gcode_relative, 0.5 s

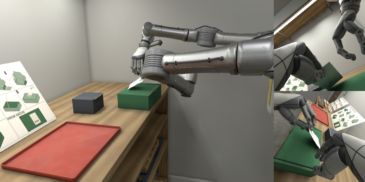R 791 -153 990, 0 1 -100, 2 100 1, 20, tips 16 33 134, 24 69 135, 7 70 135, -11 70 131. L 709 -52 995, 83 23 -50, -45 -23 -86, 0, tips 18 -44 133, 19 -55 135, 7 -54 134, -12 -49 129. Base. Camera 87 921 1226, 55 -79 -26, -83 -56 -4

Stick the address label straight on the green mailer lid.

T1 G91 G1 X-1.7 Y5.3 Z-5.9 A0.0 B0.0 C0.0 S21.5
T2 G91 G1 X-17.8 Y-4.3 Z-34.5
T2 M100 (thumb) -1.0 -0.5 0.0
T2 M100 (index) 0.7 0.0 0.1
